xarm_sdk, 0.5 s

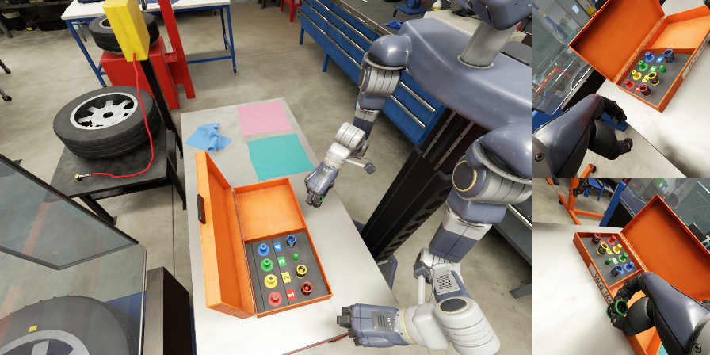R 323 -7 128, -1 0 -100, 89 46 -1, 21, tips 15 26 124, 24 62 126, 6 64 125, -10 43 56, -22 42 51. L 376 358 144, 0 0 -100, -90 43 0, 33, tips 15 -23 125, 23 -71 126, 7 -71 125, -10 -40 66, -22 -39 60. Base. Camera 609 397 817, -16 -61 -77, -97 26 -1
right.set_servo_cartesian([322.7, -7.0, 128.5, -179.6, 0.0, 117.4])
right.set_gripper_position(188)
right.move_thumb(14.7, 26.5, 124.4)
right.move_index(23.9, 61.7, 125.9)
right.move_middle(6.2, 63.8, 125.2)
right.move_ring(-10.0, 43.4, 55.5)
right.move_little(-21.8, 41.5, 50.6)
left.set_servo_cartesian([375.8, 357.8, 143.7, 179.8, 0.1, -115.2])
left.set_gripper_position(292)
left.move_thumb(15.0, -23.0, 124.6)
left.move_index(23.5, -70.7, 125.5)
left.move_middle(6.6, -71.3, 125.3)
left.move_ring(-10.0, -39.9, 66.1)
left.move_little(-21.5, -38.8, 59.8)
base.move(0.0, 0.0, 0.0)

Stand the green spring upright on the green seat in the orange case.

right.set_servo_cartesian([391.3, 71.8, 127.1, -180.5, 0.1, 114.0])
right.set_gripper_position(57)
right.move_thumb(16.7, 44.5, 119.3)
right.move_index(22.1, 52.3, 122.9)
right.move_middle(6.0, 56.5, 122.2)
right.move_ring(-10.1, 43.7, 55.3)
right.move_little(-21.4, 41.5, 50.6)
left.set_servo_cartesian([375.6, 357.8, 143.7, 179.8, 0.0, -115.2])
left.set_gripper_position(291)
left.move_thumb(14.9, -23.1, 124.6)
left.move_ring(-10.0, -39.9, 65.5)
left.move_little(-21.3, -38.8, 59.8)
